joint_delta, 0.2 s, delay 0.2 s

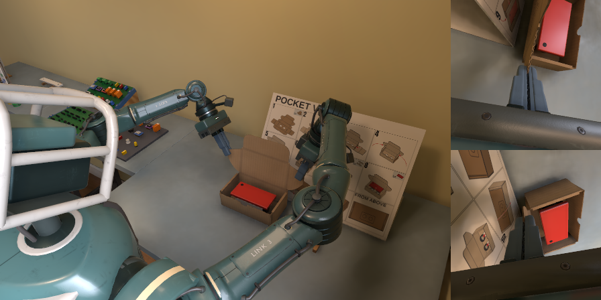R joints 100 24 -94 45 -65 100 -66, 588 -190 122, -16 28 -95, -99 -2 17, 1. L joints 90 22 -78 58 -63 83 -48, 576 52 117, -10 -59 -80, -99 -5 16, 1. Torso joints 254. Base. Camera -78 -476 744, 62 51 -60, 59 -80 -7

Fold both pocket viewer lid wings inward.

R505531498561499469593500 L506533489576479452600501
